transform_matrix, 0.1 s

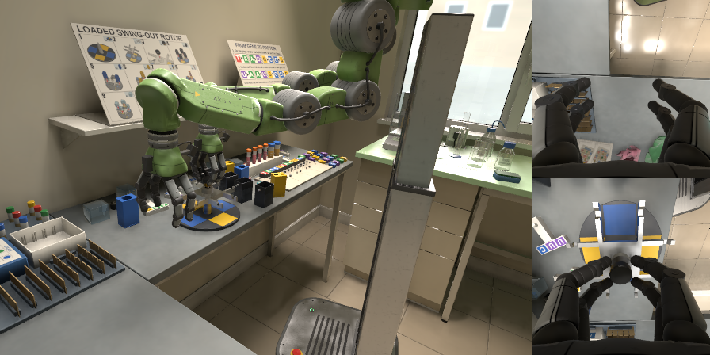R 489 210 136, 0 0 -100, -97 25 1, 26, tips 18 -21 146, 18 21 147, -18 22 147, -18 -21 147. L 404 539 185, 0 0 -100, -97 24 0, 87, tips 18 52 147, 18 -51 146, -18 -51 147, -18 51 147. Base. Camera -13 1083 527, 31 -88 -35, -93 -35 7
right matrix: -0.252 -0.968 -0.005 0.489 -0.968 0.252 0.003 0.210 -0.002 0.006 -1.000 0.136; gripper: 0.026; thumb: 0.018 -0.021 0.146; index: 0.018 0.021 0.147; middle: -0.018 0.022 0.147; ring: -0.018 -0.021 0.147
left matrix: -0.238 -0.971 0.000 0.404 -0.971 0.238 0.003 0.539 -0.003 0.001 -1.000 0.185; gripper: 0.087; thumb: 0.018 0.052 0.147; index: 0.018 -0.051 0.146; middle: -0.018 -0.051 0.147; ring: -0.018 0.051 0.147
base: 0.000 0.000 0.000

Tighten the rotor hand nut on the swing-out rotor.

right matrix: -0.252 -0.968 -0.006 0.489 -0.968 0.252 0.002 0.209 -0.001 0.006 -1.000 0.136; thumb: 0.018 -0.021 0.147; index: 0.018 0.022 0.147; middle: -0.018 0.022 0.146; ring: -0.018 -0.022 0.147
left matrix: -0.238 -0.971 0.000 0.404 -0.971 0.238 0.005 0.540 -0.004 0.002 -1.000 0.185; gripper: 0.088; middle: -0.018 -0.052 0.147
